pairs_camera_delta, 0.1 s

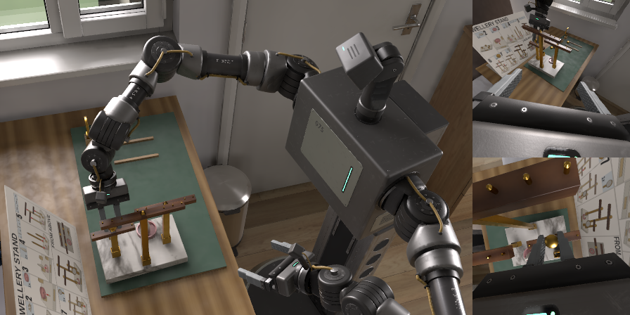R -333 181 1522, 7 90 44, -93 22 -30, 25. L 56 235 1315, -73 -17 66, 66 -43 61, 110. Base. Camera 1503, 9 -64 -76

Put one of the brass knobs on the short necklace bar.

R: position x=+0 y=+2 z=+3 rotation rx=-0.1 ry=+0.0 rz=+0.2 grip=-10 | L: position x=+0 y=+0 z=+0 | base forward=+0 left=+0 turn_left=+0.0
